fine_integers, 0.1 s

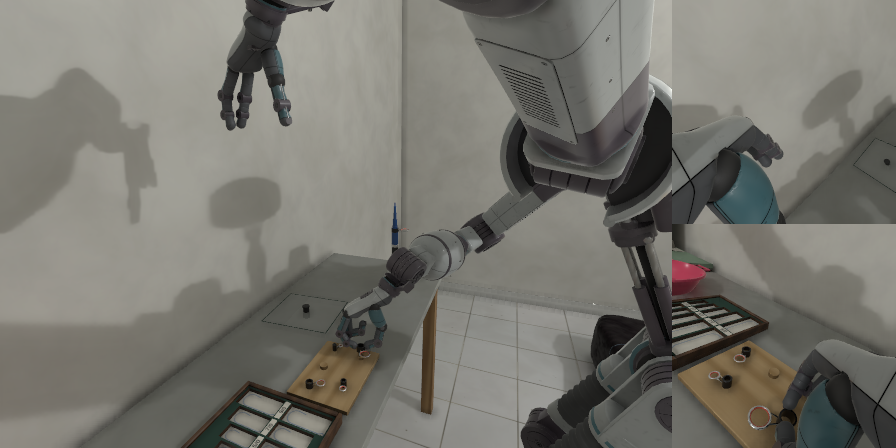R 477 223 43, -12 27 -96, 84 54 5, 6, tips 24 37 133, 27 75 135, 9 54 83. L 544 426 638, 0 0 -100, -100 0 0, 119, tips 21 14 152, 30 -130 154, 6 -130 154. Camera -7 860 622, 63 -73 -28, -77 -64 -5
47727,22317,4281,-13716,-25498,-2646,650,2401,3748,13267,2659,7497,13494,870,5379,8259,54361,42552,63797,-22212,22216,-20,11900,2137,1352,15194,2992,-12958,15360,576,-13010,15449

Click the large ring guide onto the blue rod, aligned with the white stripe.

47724,22312,5680,-13719,-25495,-2618,0,2513,4547,12965,2771,6756,13146,870,5383,7969,54358,42575,63766,-22213,22220,-17,11900,2137,1351,15194,2992,-12958,15360,576,-13009,15449
